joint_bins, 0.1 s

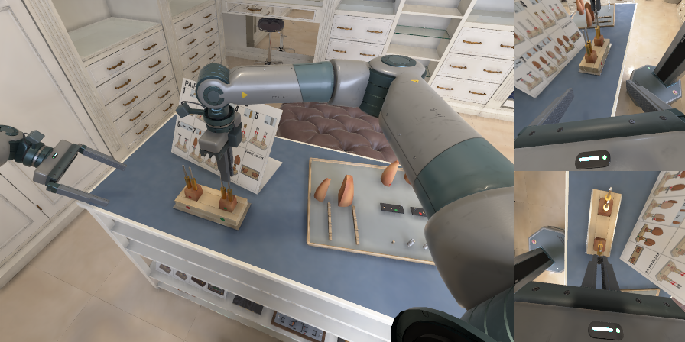R joints 88 28 -90 102 -92 90 24, 593 -99 189, 0 -1 -100, 77 -64 0, 11. L joints 76 29 -90 36 139 -90 72, 721 221 134, -24 -75 -62, -95 30 0, 128. Torso joints 815. Base. Head -19 46. Camera 134 -25 682, 65 -23 -72, -33 -95 0

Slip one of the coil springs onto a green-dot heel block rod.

125 128 127 127 125 126 128 0 128 128 128 128 128 128 128 255 128 128 128 128 128 128
